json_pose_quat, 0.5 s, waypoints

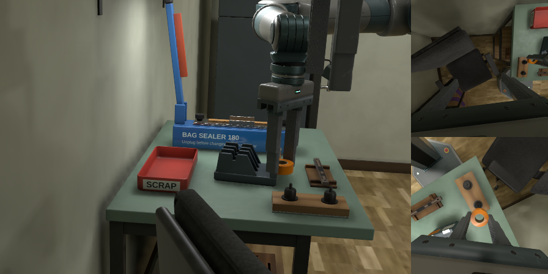R 504 221 91, 0 0 -100, 67 74 0, 49. L 512 546 323, 0 0 -100, 0 -100 0, 128. Base. Camera 677 1210 412, -2 -96 -26, -100 1 4
{"right": {"position": [0.504, 0.221, 0.091], "rotation": [0.000, 0.357, 0.934, 0.001], "gripper": 0.049}, "left": {"position": [0.512, 0.546, 0.323], "rotation": [0.001, 1.000, 0.001, -0.001], "gripper": 0.128}, "base": [0.000, 0.000, 0.000]}

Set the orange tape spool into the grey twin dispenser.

{"right": {"position": [0.479, 0.231, 0.056], "gripper": 0.039}, "left": {"rotation": [-0.002, 1.000, 0.000, 0.000]}}
